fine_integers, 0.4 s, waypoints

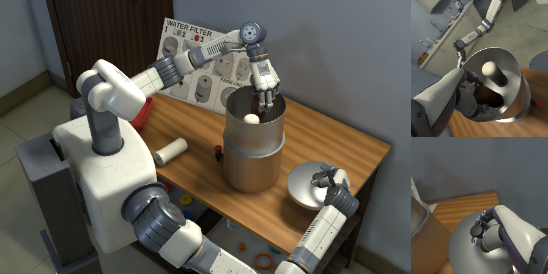R 637 -165 133, -9 76 -64, 99 12 0, 27, tips 15 26 124, 24 68 125, 6 67 125, -10 43 56, -22 41 51. L 583 91 282, 0 0 -100, 20 98 0, 45, tips 15 -16 125, 24 -76 126, 6 -76 125, -10 -40 66, -21 -39 59. Camera -209 -939 1370, 36 63 -69, 86 -51 -2
63735,-16464,13348,-15852,-17858,-7364,2662,1508,2569,12444,2381,6802,12541,640,6659,12519,-996,4312,5581,-2194,4150,5055,58255,9106,28206,-3130,-31239,46,4460,1475,-1606,12466,2421,-7563,12579,630,-7569,12548,-1014,-4020,6597,-2128,-3918,5939

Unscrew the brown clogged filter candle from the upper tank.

63713,-16452,13416,-15851,-17862,-7368,1176,1842,4883,11736,2170,5420,12138,630,5813,12228,-1027,4245,5608,-2162,4151,5042,58228,9109,28239,1232,-31368,-89,2877,1619,-2845,12245,2350,-7128,12502,638,-7221,12417,-1022,-4027,6309,-2080,-3919,5691
